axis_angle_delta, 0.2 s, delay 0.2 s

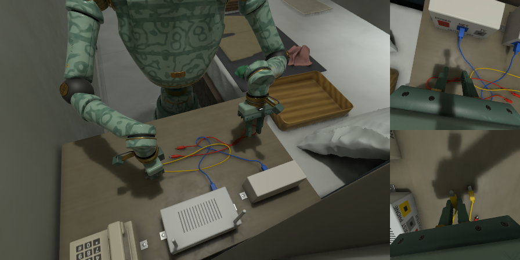R 505 -134 52, 6 1 -100, -93 -37 -6, 12. L 431 238 114, 33 6 -94, 17 -99 0, 31. Base. Camera 799 -56 702, -57 12 -82, 17 98 2

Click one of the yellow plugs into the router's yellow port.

right position: -0.8 0.6 1.7; rotation: -0.01 -0.22 0.98 28.2; gripper: 0.0
left position: 0.0 -0.1 0.0; rotation: -0.38 -0.40 -0.84 0.6
base: 0.0 0.0 0.0
